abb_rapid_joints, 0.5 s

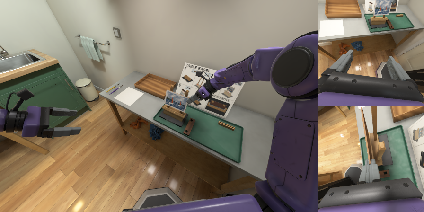R joints 148 2 -14 97 69 -69 107, 557 -235 203, 19 54 -82, 77 -60 -21, 3. L joints 152 109 54 127 91 92 -60, 408 296 287, 36 -67 -65, -87 -49 1, 94. Torso joints 696. Camera 131 -9 632, 68 -7 -73, -11 -99 0
T_ROB_R: MoveAbsJ [147.8,2.0,-14.5,97.1,68.9,-68.5,107.0], vmax, fine, tool0;
T_ROB_R: g_MoveTo 2.8;
T_ROB_L: MoveAbsJ [151.6,108.7,53.8,126.8,91.1,92.3,-59.5], vmax, fine, tool0;
T_ROB_L: g_MoveTo 94.0;
Set_torso [695.9];

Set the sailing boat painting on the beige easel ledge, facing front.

T_ROB_R: MoveAbsJ [146.7,2.4,-14.5,96.3,69.0,-68.1,106.4], vmax, fine, tool0;
T_ROB_R: g_MoveTo 0.2;
